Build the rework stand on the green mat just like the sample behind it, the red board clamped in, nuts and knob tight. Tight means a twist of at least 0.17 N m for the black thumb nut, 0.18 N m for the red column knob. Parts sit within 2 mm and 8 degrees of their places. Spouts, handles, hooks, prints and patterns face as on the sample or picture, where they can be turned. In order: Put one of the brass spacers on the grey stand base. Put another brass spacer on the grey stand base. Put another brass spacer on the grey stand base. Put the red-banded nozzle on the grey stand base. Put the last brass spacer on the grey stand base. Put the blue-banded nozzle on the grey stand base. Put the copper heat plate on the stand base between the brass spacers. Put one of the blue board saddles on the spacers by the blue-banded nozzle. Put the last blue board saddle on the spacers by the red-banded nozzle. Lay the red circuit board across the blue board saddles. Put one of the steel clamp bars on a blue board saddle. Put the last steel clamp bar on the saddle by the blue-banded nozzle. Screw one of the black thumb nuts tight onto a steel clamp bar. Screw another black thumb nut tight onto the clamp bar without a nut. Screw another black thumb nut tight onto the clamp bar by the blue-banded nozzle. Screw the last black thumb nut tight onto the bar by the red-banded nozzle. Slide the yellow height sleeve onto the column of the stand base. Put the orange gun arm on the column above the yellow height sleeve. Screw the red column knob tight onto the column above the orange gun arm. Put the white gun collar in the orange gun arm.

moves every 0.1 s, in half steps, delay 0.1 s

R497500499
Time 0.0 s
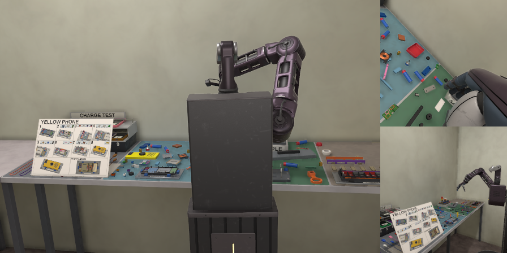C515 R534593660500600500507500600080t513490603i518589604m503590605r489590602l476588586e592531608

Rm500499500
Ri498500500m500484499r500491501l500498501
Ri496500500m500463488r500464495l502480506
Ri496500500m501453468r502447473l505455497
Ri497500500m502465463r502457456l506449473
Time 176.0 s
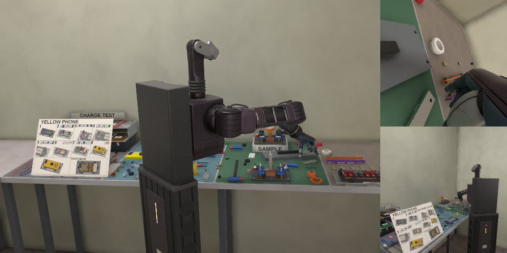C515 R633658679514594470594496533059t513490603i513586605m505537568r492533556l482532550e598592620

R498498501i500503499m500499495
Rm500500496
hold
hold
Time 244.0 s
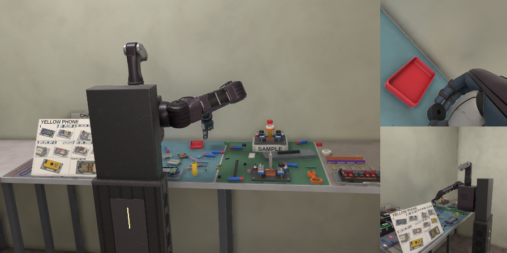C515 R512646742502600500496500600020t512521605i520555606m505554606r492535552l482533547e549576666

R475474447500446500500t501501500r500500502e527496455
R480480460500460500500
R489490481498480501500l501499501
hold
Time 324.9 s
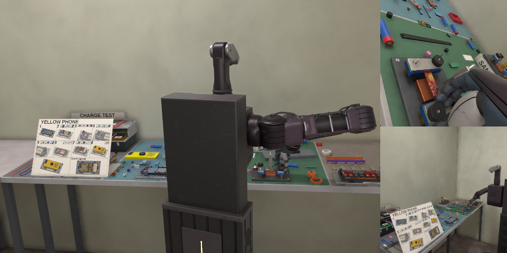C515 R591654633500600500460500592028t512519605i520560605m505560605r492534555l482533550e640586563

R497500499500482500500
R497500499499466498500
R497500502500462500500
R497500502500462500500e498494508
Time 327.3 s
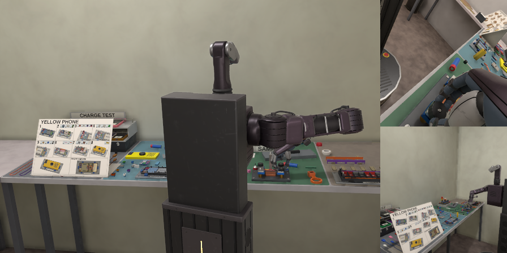C515 R590654633500600500400500506017t512525604i520556605m505554604r492534553l482533548e636590576

R497498499500518500500i498491498r500500498l501500498
R497498499500518500500t503514496i498492498m499495498r500500498l500500498
Rt504511497i498494498m499496499r500500498l500500498
Rr500500498l500500498
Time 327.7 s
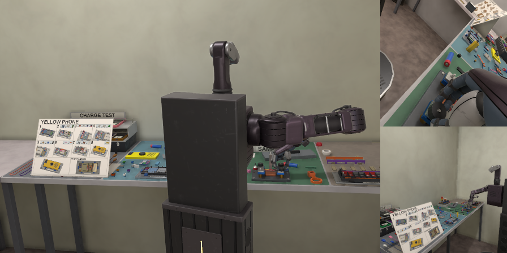C515 R590654633500600500402500518017t511525604i520555605m505554604r492534551l482533546e637590574

Rt504513496r500500498
Rt504515495i499492498m500495498r500500498l500501498
R497498499500504500500t505517495i499491498m500494498r500501498
R497498499500516500500
R497498499500530500500t505514496i499492498m500496499l500501499
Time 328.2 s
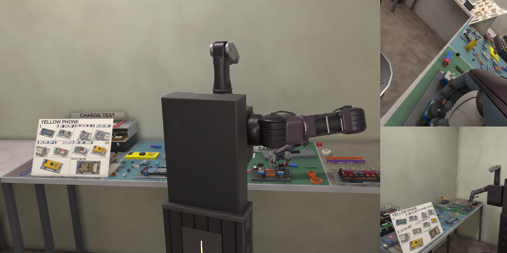C515 R591654633500600500402500522016t511525604i520555605m504553604r492534548l482534543e637590573

R498498497502538499500t505516495i498491497m500495498r499501499
R498498497502538499500t505517494
R497500499500538500500t507516495l500501500
R498500501500540500500r500501500e503480486
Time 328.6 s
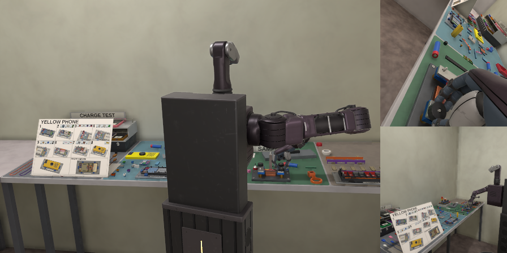C515 R591654633500600500412500547016t508526604i520555605m504553604r491535547l482535543e638588568

R498498501500540500500t509516495
R497498499500536500500
R497498499500522500500t511516494i498491497
R496498498500508500500
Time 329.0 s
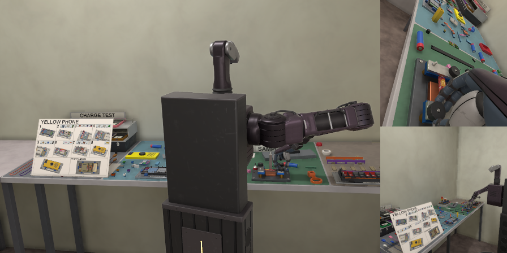C515 R591654634500600501425500567015t509526604i520555605m504551604r491536547l482535543e639584566

R495498496500502500500
R495498496
R495498496499504498500
R494498495499516498500
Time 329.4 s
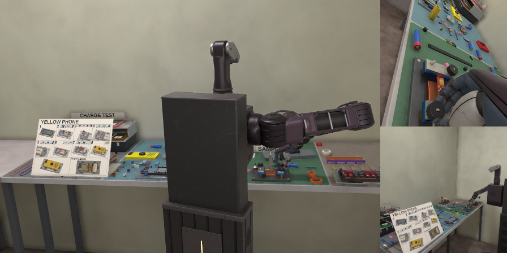C515 R591654634500600501427500568014t509526603i520555605m504551603r491536547l482535543e639584566

R494498495500528500500t511516495i498489497m500498499
R494498495498536501500e504504485
R492498496498538501500e504512488
R492498496500540500500t514516495
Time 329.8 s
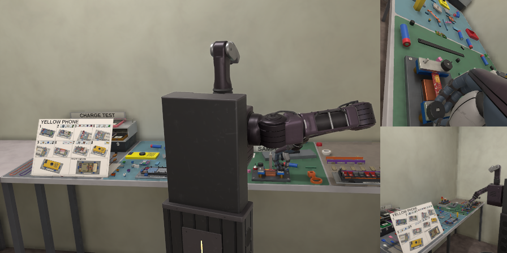C515 R591654633500600500444500583014t507526603i520555605m504551603r491536547l482535543e639585564

R493498497500538500500
R494498499500524500500
hold
hold
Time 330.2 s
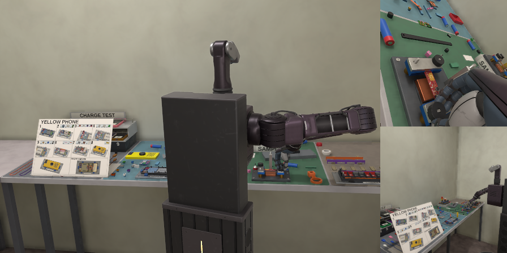C515 R591654633500600501459499591016t509525604i520554605m504553604r491536547l482535543e640587563

Rt510513496i498493498
Rt503505499i499498499m500499499
Rt500499500i500501500m500501500
Rt501497500i500503500m500503500
Rt502495500i500505500m500505500
Rt504491500i500508500m500510501r500500501l500498502
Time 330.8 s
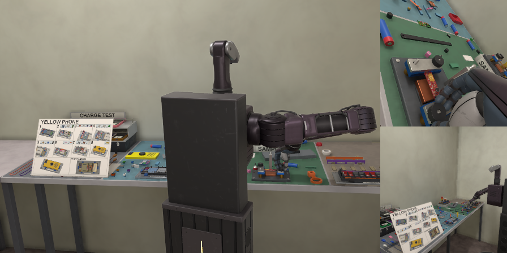C515 R590654633499600501459499591023t509521604i520558605m504556604r491536547l482535543e640587563

Rt504492500i500506500m501507501r500498505l500499502
Rt502496500r500499504l500498505
Rl500499503
Rm500501500r500500502
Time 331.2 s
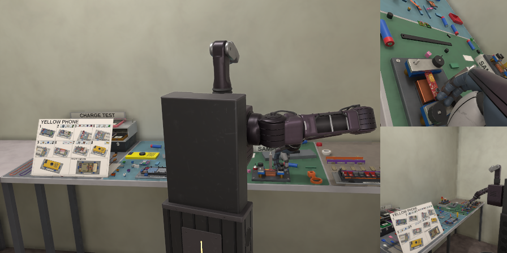C515 R590654633500600500460499591036t512514604i520564605m505563605r492535552l481533547e640587563

Rl501500501
Rt501501500r500500502
Rr500500502l501500501
R497494499l500500501
R497486499l500500501
R497468502r500500501l500500502
R490450510
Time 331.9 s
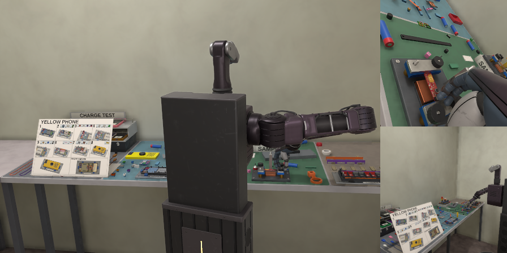C515 R590652633500600500460500591036t513515604i520564605m505563605r492534554l482533549e640586562

R463442535r500499501
R441444565e475464580
R440456593
R455466607
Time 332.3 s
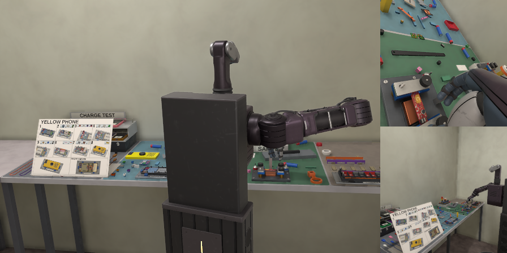C515 R582641642500600500459500591036t513515604i520564605m505563605r492534556l482533550e635579577

R467472615
R476476616
R480488616
R482504607
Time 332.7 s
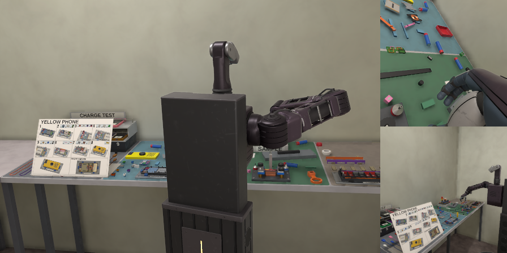C515 R576635666500600500459500591036t513515604i520564605m505563605r492534556l482533550e623578595

R487526577e454520553
R493540543e471522532
R500528517e489518512
hold
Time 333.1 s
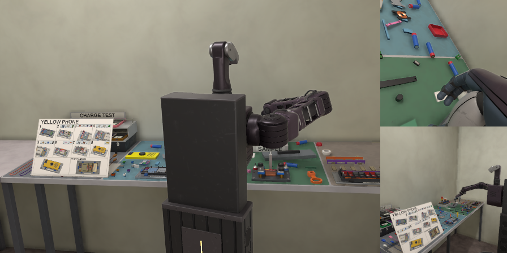C515 R573641681500600500459500591036t513515604i520564605m505564605r492534556l482533550e616582604

hold
hold
B503502500
B511507500
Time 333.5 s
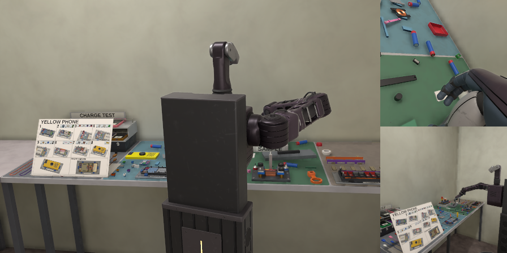C515 R573641681500600500460500591036t513515604i520564605m505564605r492534556l482533550e616582604

B523515500
B534523500
B543530501
B548533501
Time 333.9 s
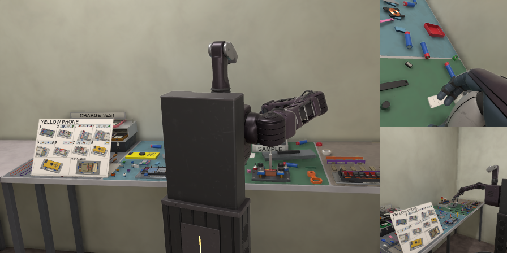C515 R571641693500600501460499591036t513515604i520564605m505564605r492534556l482533550e613582620

B551534501
B550534500
B546531500
B539526500
